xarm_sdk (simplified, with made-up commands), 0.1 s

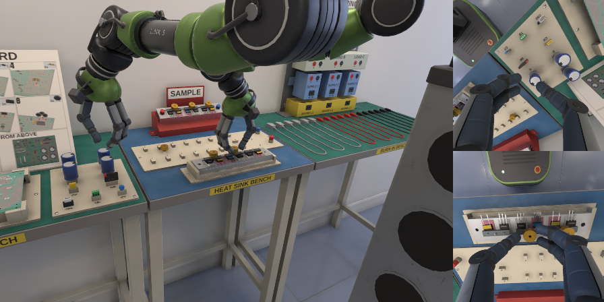R 393 48 60, -1 1 -100, -4 100 1, 24, tips 0 -21 146, 12 19 146, -12 20 146. L 432 365 112, 0 -1 -100, 70 71 0, 24, tips 0 21 146, 12 -20 147, -12 -20 146. Base. Camera -219 439 392, 77 -46 -43, -48 -87 7
right.set_servo_cartesian([392.9, 48.0, 60.1, 179.6, -0.4, -177.6])
right.set_gripper_position(162)
right.move_thumb(0.0, -21.3, 145.9)
right.move_index(11.5, 19.4, 146.3)
right.move_middle(-11.5, 20.2, 146.5)
left.set_servo_cartesian([431.9, 365.2, 112.4, -179.9, 0.3, 135.3])
left.set_gripper_position(160)
left.move_thumb(0.0, 21.1, 145.6)
left.move_index(11.5, -19.7, 146.7)
left.move_middle(-11.5, -19.9, 146.4)
base.move(0.0, 0.0, 0.0)

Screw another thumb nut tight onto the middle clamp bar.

right.set_servo_cartesian([394.1, 47.4, 60.5, 180.0, -0.2, -145.1])
right.set_gripper_position(161)
right.move_thumb(0.0, -21.4, 145.9)
right.move_index(11.5, 19.0, 146.2)
right.move_middle(-11.5, 20.6, 146.5)
left.set_servo_cartesian([432.0, 365.0, 112.5, -179.9, 0.3, 135.3])
left.move_thumb(0.0, 21.1, 145.5)
left.move_index(11.5, -19.8, 146.6)
left.move_middle(-11.5, -20.0, 146.3)
